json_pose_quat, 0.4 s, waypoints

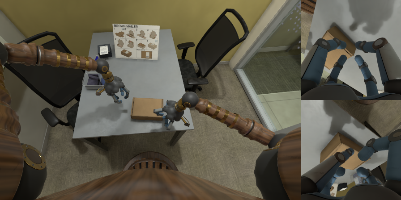R 428 -93 146, 3 37 -93, 7 92 37, 15, tips 0 0 179, 34 0 132, 0 34 132, -34 0 133. L 573 208 162, -15 -22 -97, 4 97 -22, 40, tips 0 30 179, 30 0 179, 0 -30 179, -30 0 179. Base. Head 0 62. Camera 92 -1 1006, 48 0 -88, 0 -100 0
{"right": {"position": [0.428, -0.093, 0.146], "rotation": [0.009, 0.038, 0.981, 0.191], "gripper": 0.015, "thumb": [0.000, 0.000, 0.179], "index": [0.034, 0.000, 0.132], "middle": [0.000, 0.034, 0.132], "ring": [-0.034, 0.000, 0.133]}, "left": {"position": [0.573, 0.208, 0.162], "rotation": [0.070, -0.029, -0.991, 0.111], "gripper": 0.040, "thumb": [0.000, 0.030, 0.179], "index": [0.030, 0.000, 0.179], "middle": [0.000, -0.030, 0.179], "ring": [-0.030, 0.000, 0.179]}, "base": [0.000, 0.000, 0.000], "head": [0.002, 1.075]}

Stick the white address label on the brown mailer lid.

{"right": {"position": [0.433, -0.091, 0.144], "rotation": [0.007, 0.038, 0.981, 0.190], "thumb": [0.000, -0.001, 0.179], "ring": [-0.034, -0.001, 0.132]}, "left": {"position": [0.578, 0.209, 0.158], "rotation": [0.073, -0.029, -0.991, 0.112]}, "base": [0.070, 0.023, -0.067]}
